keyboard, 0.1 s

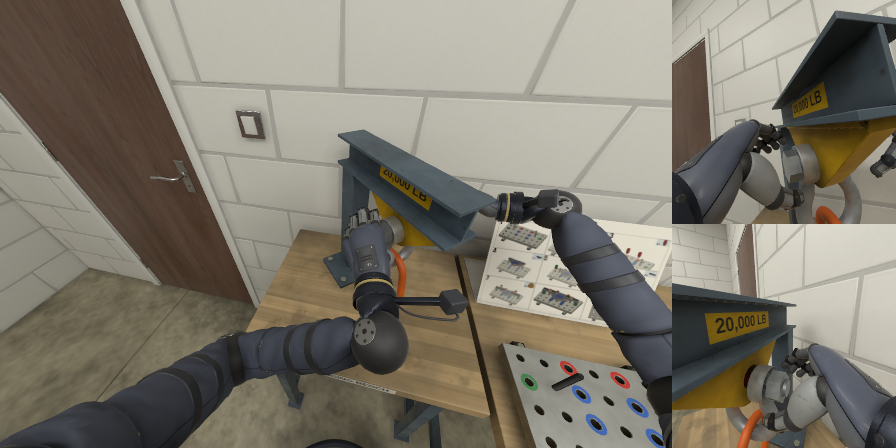R 210 321 405, -77 64 -5, -41 -43 80, 70, tips 15 4 125, 21 89 126, 4 89 125, -12 90 121, -28 95 107. L 92 316 343, 30 50 81, 35 73 -58, 70, tips 15 -4 124, 21 -89 125, 4 -89 125, -13 -90 122, -28 -92 108. Base. Camera 646, 0 64 77, 100 0 0

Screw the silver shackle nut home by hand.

R> d8 w3 L> a5 r3 s7
